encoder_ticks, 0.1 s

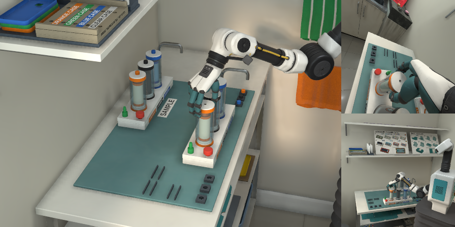R joints 33 8 84 21 -82 -21, 597 -250 992, 0 -1 -100, 93 38 0, 60, tips 15 9 124, 24 84 126, 6 85 126, -10 40 66, -21 39 59. Torso joints 456. Base. Camera 1284 1123 1889, -33 -79 -51, -92 39 -1
2427,2141,2998,2284,1113,1808,60,15,9,124,24,84,126,6,85,126,-10,40,66,-21,39,59,456,0,0,2048

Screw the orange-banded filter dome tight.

2511,2193,2872,2495,1028,1505,61,15,9,124,23,85,126,6,85,125,-10,40,65,-21,39,59,456,0,0,2048
